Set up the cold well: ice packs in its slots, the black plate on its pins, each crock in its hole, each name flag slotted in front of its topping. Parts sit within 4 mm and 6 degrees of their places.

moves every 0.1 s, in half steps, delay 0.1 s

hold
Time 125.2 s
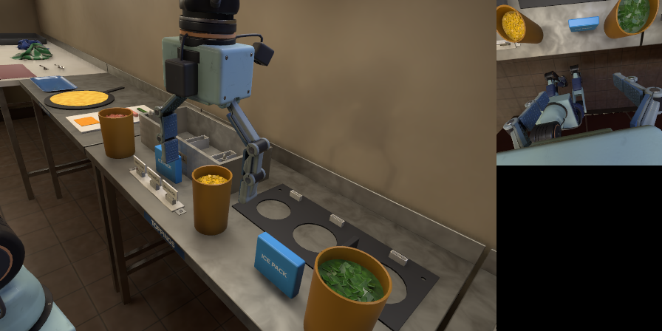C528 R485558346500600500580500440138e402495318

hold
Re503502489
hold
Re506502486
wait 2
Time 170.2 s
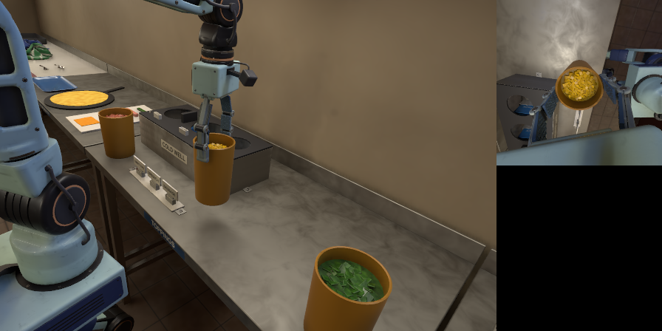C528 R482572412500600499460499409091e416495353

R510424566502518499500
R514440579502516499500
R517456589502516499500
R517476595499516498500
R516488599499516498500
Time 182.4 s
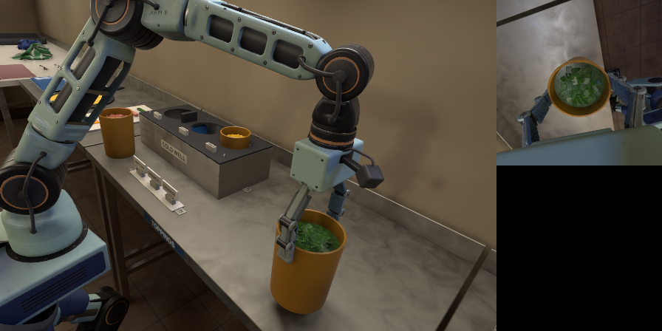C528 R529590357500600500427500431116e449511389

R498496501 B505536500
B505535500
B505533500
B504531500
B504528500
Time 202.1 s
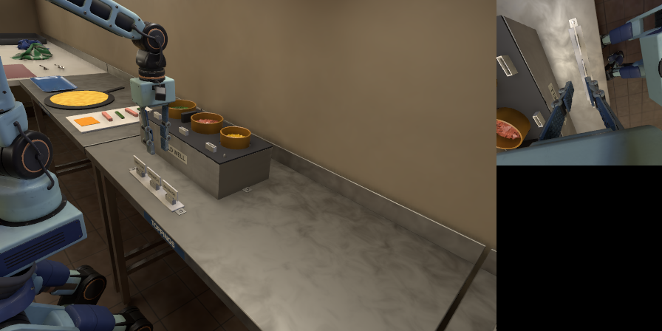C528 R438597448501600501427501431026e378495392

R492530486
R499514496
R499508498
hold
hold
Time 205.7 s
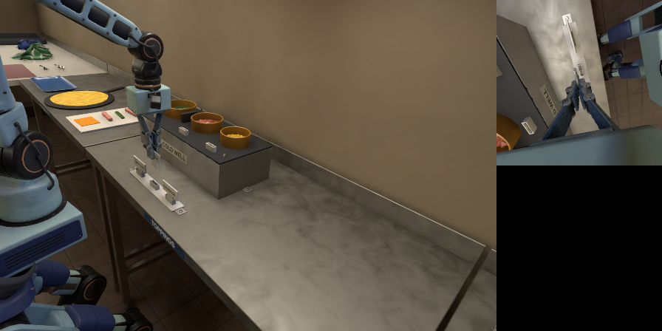C528 R435598450500600500427500432003e378495392

R482440590499500502500
R480454599
R479464604499500502500
R478472604
R478476606501498502500
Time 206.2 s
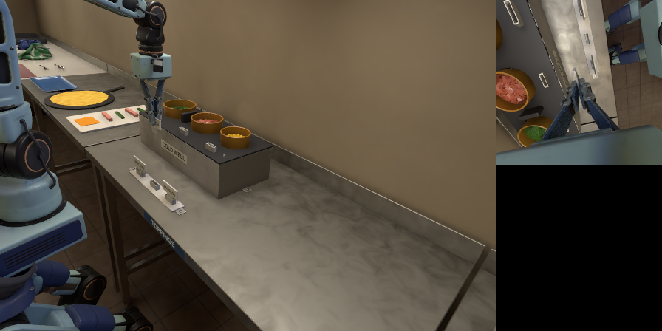C528 R430584476498600498427497432003e379495406

R478478606501498502500
R477480608501500502500
R478486606e496522588
R481492595501500502500
R484500582
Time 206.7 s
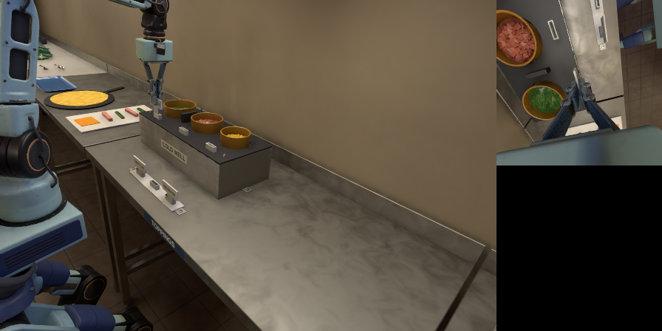C528 R423579505497600497427496431003e380499430

R491506550
R496510524
hold
R501504502
hold
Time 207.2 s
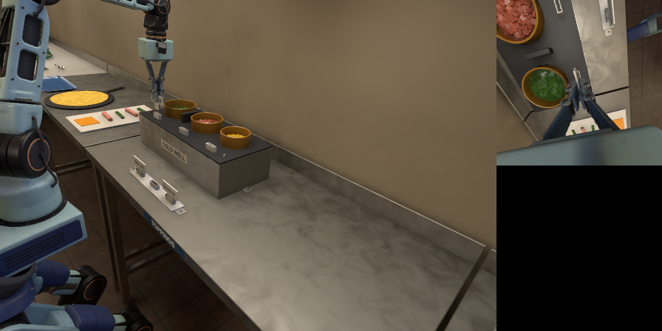C528 R421580515496600497427495431003e380503440

hold
R500500500
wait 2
R500508500
R500516500
R500520500
R500518500
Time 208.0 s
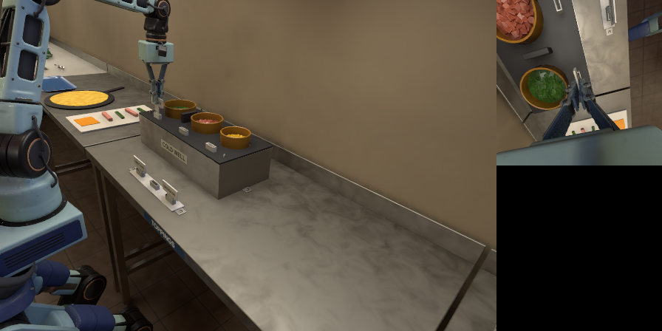C528 R421583515496600497427495431003e380503441

R500518500
R500520500
R500518500
R501512502
R501506502
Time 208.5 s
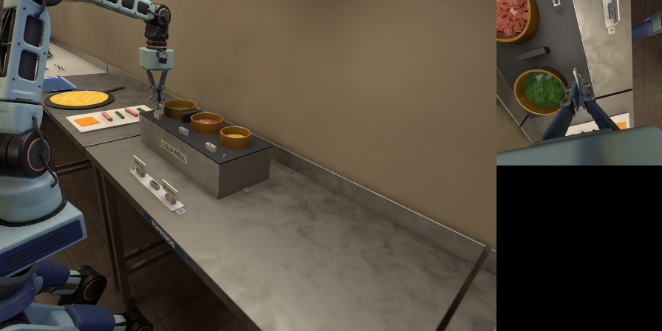C528 R421588515496600497427495431003e380504442

hold
hold
R500504500500500500500
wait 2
R500504500500500500510
R500504500500500500503
hold
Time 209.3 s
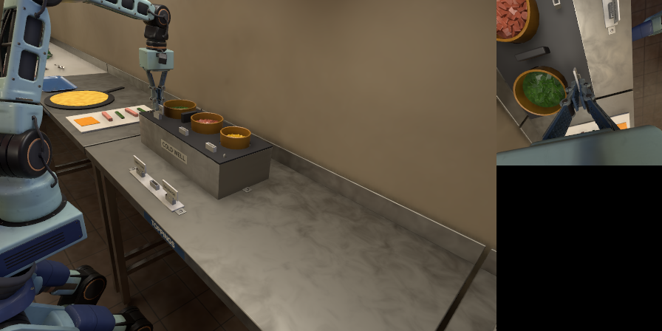C528 R421589515496600497427495431009e380504442

hold
R499498498500500500516
hold
hold
hold
R500496500
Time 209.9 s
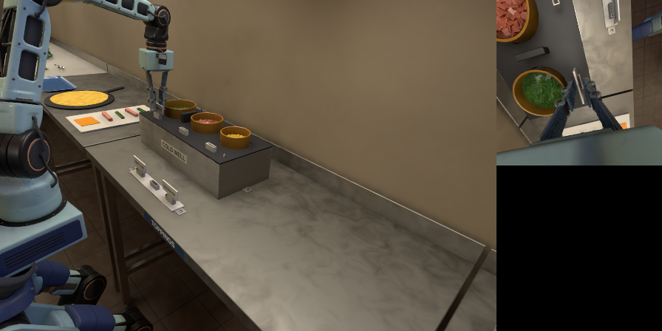C528 R421588515496600497427495431024e380504442

R500476500
R501454498
R501432483
R500430465
R498466436501500498500
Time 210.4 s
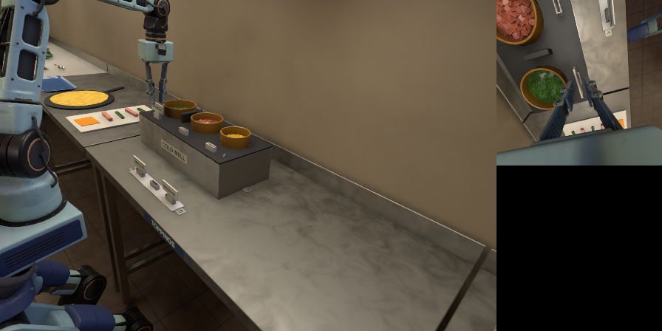C528 R421577512496600497427495431024e380501436

R496516414
R496544405
R499556409502500499500
R498562413
R496560414499500498500
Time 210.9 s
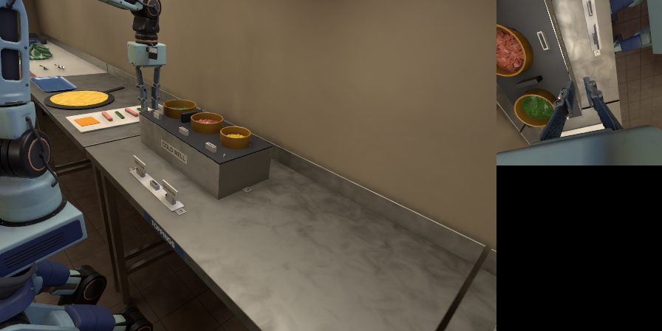C528 R421583491498600499427498431024e379496417

R498562413499500498500
R499560415501500498500
R499554423
R497546438
R497530461
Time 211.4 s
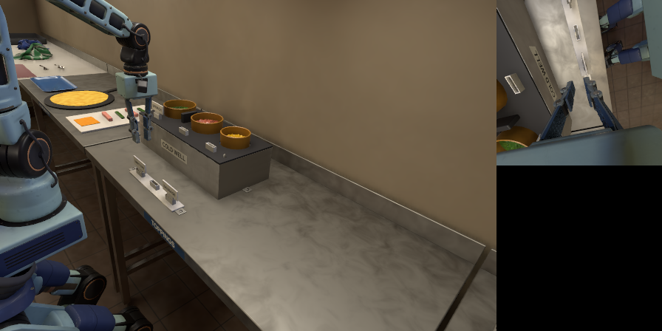C528 R421599468499600500427500431024e379495399

R500516477
R501506489
hold
R500500500
hold
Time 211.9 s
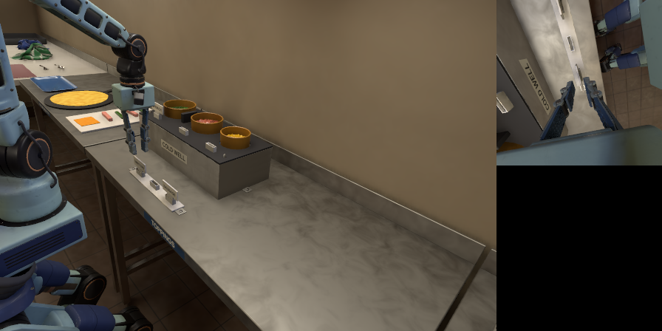C528 R421604462499600500427500432024e379495395

hold
R499522498499500498500
R499544496
R498550499
R500544500
R502534499
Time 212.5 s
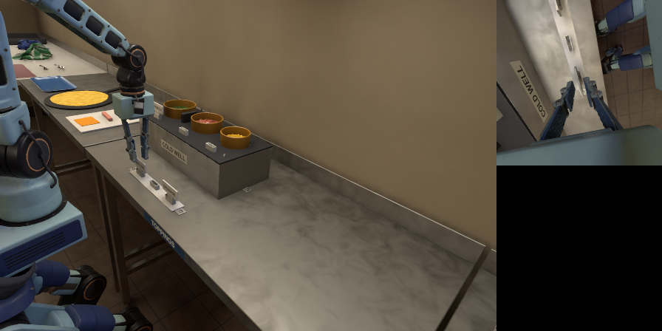C528 R420611462500600499427500431024e379495400

R500522500
R500510500
hold
hold
R500500500500500500476
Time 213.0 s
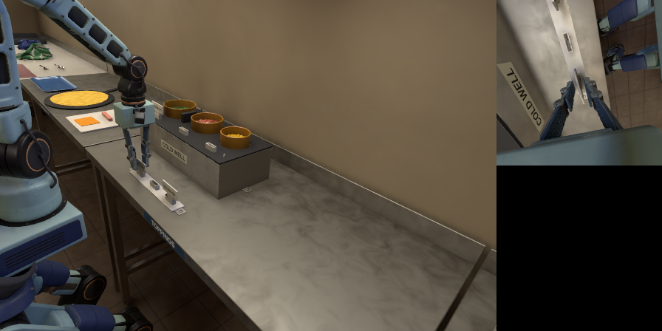C528 R421617462500600500427500432024e379495404

hold
hold
hold
hold
hold
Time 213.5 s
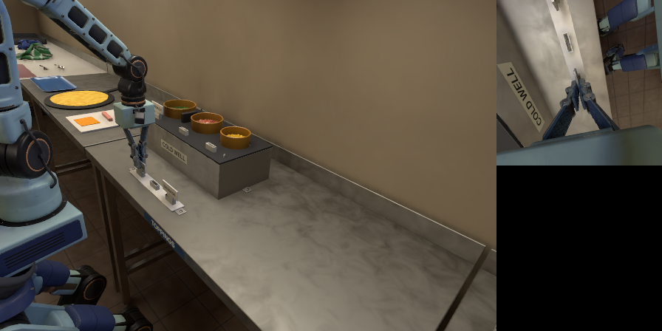C528 R421617462500600500427500432003e379495404

hold
hold
R500476500
R504452499
R520432498
R541424497
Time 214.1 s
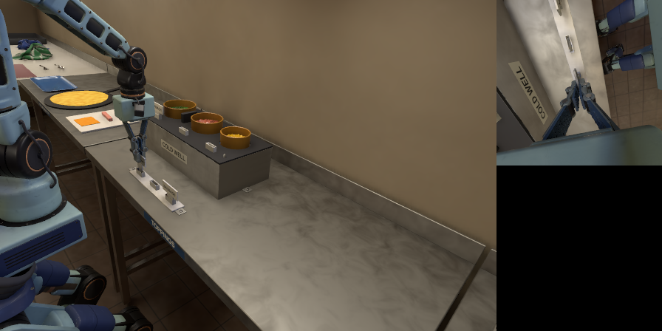C528 R421609461500600500427500431003e379495400

R563430495
R579438494497500503500
R588448494
R593452492496500501500
R595456490
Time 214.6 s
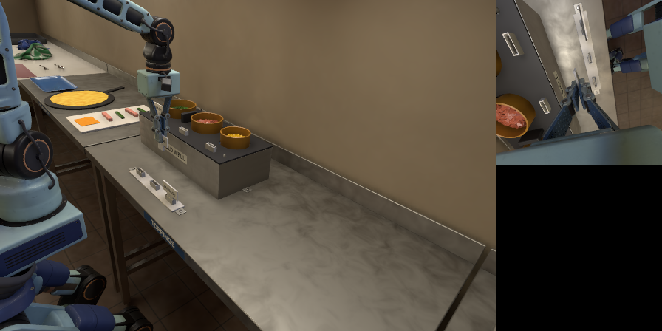C528 R441592460498600499427498431003e380495403

R595458492
R595460492498500501500e528514584
R593464492
R586474494
R571486492498500499500
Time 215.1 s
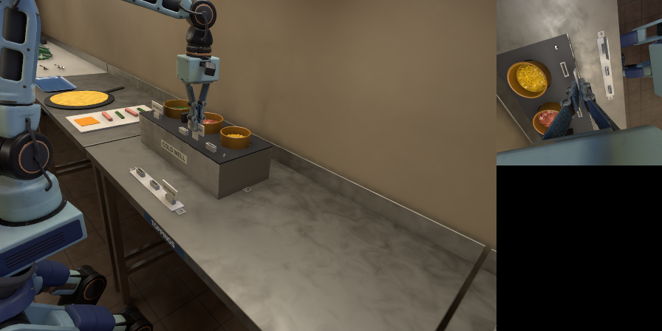C528 R469580458497600497427496431003e390499427

R545498496
R520508498
R508506500
R502504501
hold
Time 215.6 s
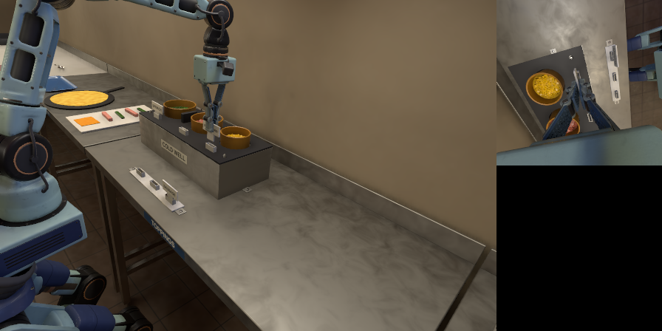C528 R475581458497600497428496431003e394502432

hold
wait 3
R502508499501500502500
R504516499
R502520499501500502500
R499518498
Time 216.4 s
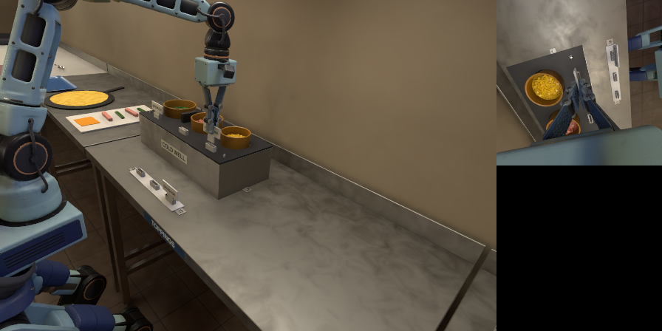C528 R476583458496600497428495431003e395502433

R500518500
R500520500
R500518500
R501512502
R501506502
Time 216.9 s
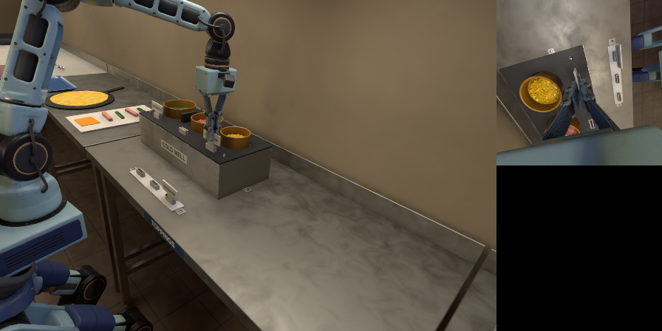C528 R476588457496600497428495431003e396503434

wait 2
R500504500
hold
R499504498
R499504498500500500510
R499504498500500500503
hold
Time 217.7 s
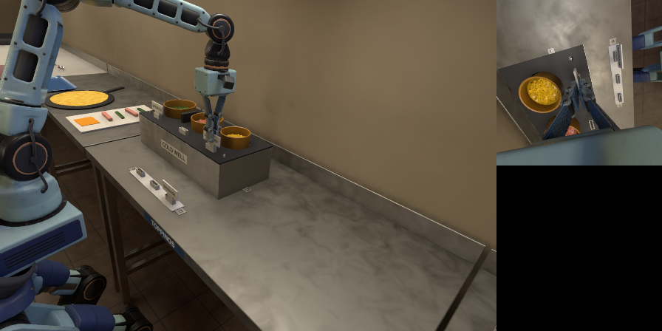C528 R476589457496600497428495431008e396503434

hold
R501498502500500500516
hold
R500500500
hold
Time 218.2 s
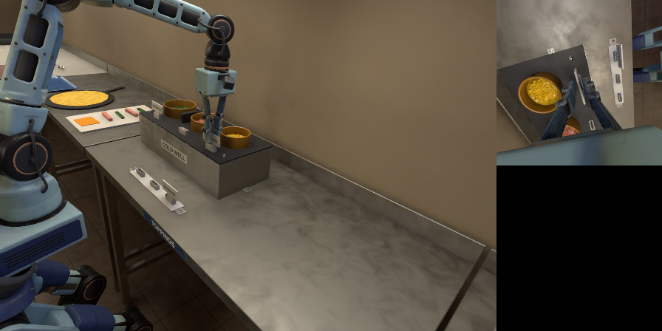C528 R476589457496600497428495431023e396503434

R500496500
R500476500
R498452499
R490430488
R481428476502500499500
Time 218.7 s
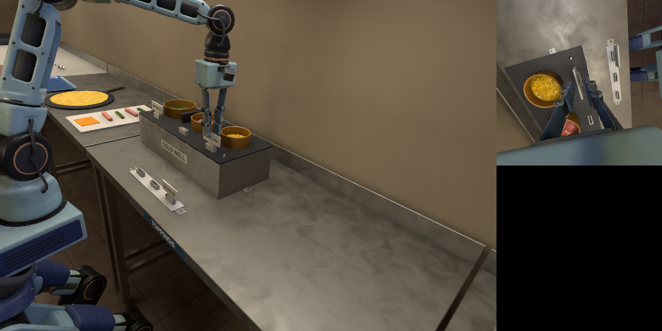C528 R475581457496600497428495431024e395502432

R463476457
R448532442502502499500
R445564439
R448574442501500498500
R451578443
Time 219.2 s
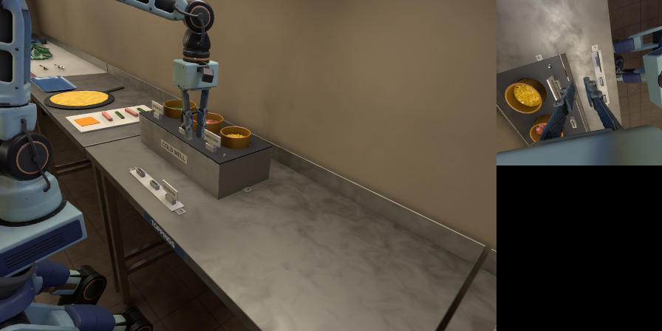C528 R463586442498600499427498432024e384495411

R451574443
R457566450502500499500
R464554460
R475536472
R488518487
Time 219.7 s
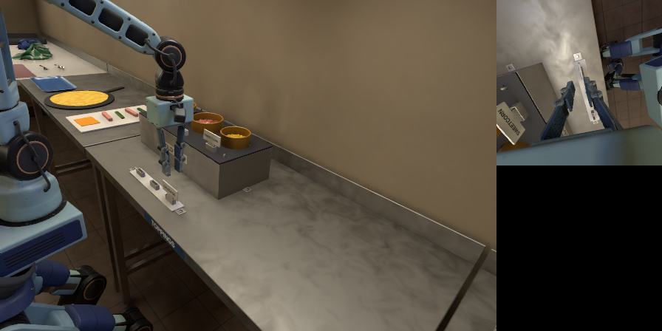C528 R452602430499600501427500432024e380495398

R494508493
hold
R500500500499500498500
R500500500
R500500500500500500500
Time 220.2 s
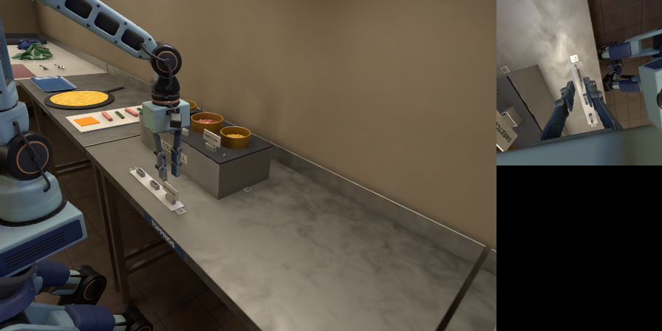C528 R451603429500600500427500432024e379495396

hold
hold
hold
R499522502
R499544502
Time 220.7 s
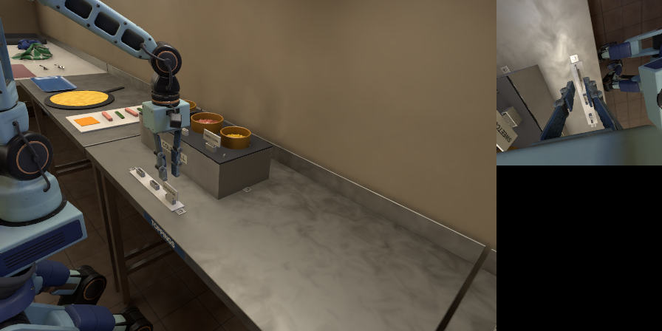C528 R451604429500600500427500432024e379495397

R501550502
R500544500
R500534500
R500520500
R499510498
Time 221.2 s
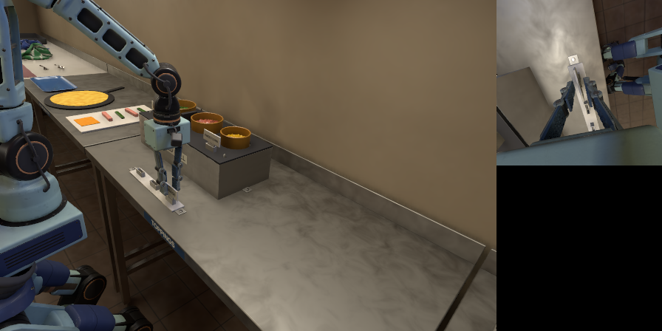C528 R451615429499600500427500432024e383495406

hold
hold
R501498502500500500476
hold
R500500500
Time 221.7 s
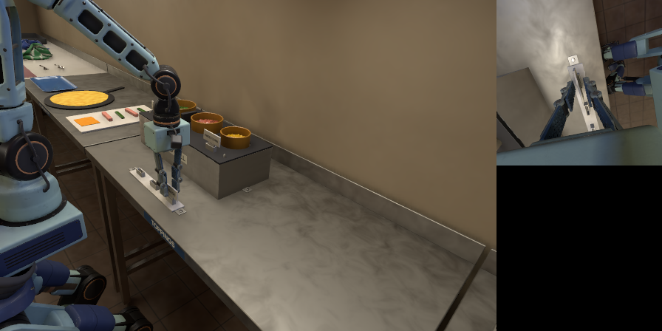C528 R451616429499600500427500432014e383495407

hold
hold
hold
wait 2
R500478500
R501454504
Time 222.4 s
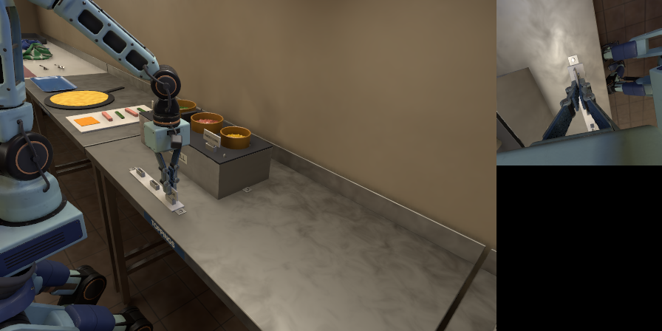C528 R451616429499600500427500432003e383495405

R500434521
R499422542
R499426563499498502500
R500438579497498503500
R500446589
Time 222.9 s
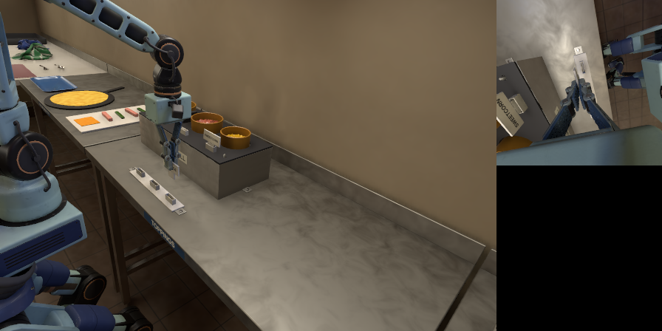C528 R451599437500600500427500431003e380495399

R500452594499500502500
R500456594
R500458596501500502500
R500460594501500502500
R500462596e508514573
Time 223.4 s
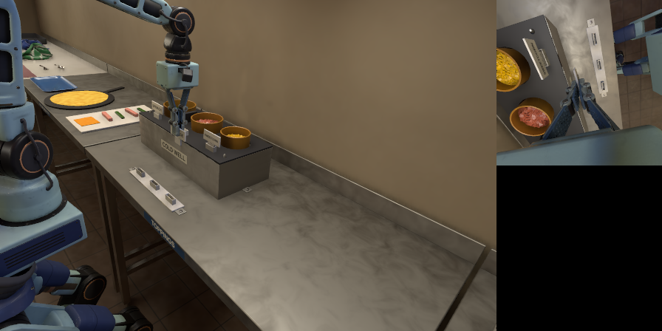C528 R451585462498600498427497431003e383495414

R499474585501500502500
R499486571
R502498543500500500500
R502506520
R500506506
